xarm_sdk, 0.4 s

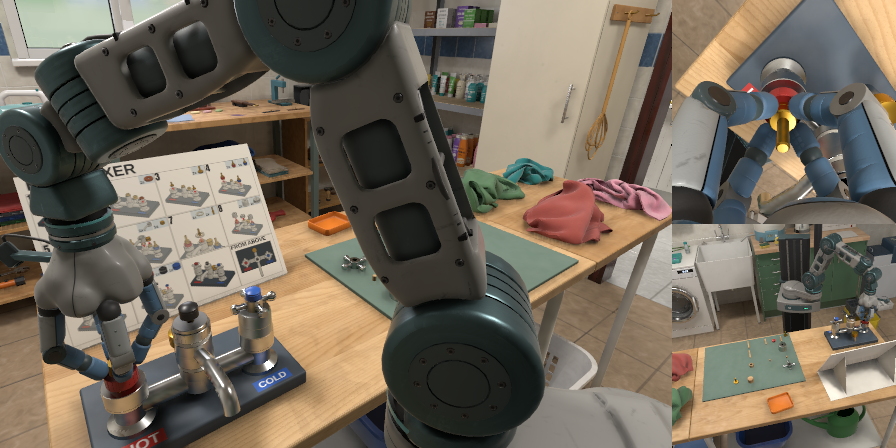R 358 455 126, 0 0 -100, 35 -94 0, 19, tips 0 -20 157, 19 0 158, 0 18 157, -19 0 158. Base. Camera -80 326 478, 87 -28 -41, -30 -95 2
arm.set_servo_cartesian([358.4, 454.5, 126.3, 179.8, 0.2, 20.7])
arm.set_gripper_position(103)
arm.move_thumb(0.0, -20.1, 157.3)
arm.move_index(18.9, 0.0, 157.7)
arm.move_middle(0.0, 18.3, 157.4)
arm.move_ring(-19.3, 0.0, 157.7)
base.move(0.0, 0.0, 0.0)

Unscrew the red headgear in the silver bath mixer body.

arm.set_servo_cartesian([358.0, 454.5, 127.4, 179.9, 0.0, 77.2])
arm.set_gripper_position(13)
arm.move_thumb(0.0, 4.2, 142.9)
arm.move_index(-15.0, 0.0, 134.2)
arm.move_middle(0.0, -14.2, 134.9)
arm.move_ring(12.6, 0.0, 135.8)
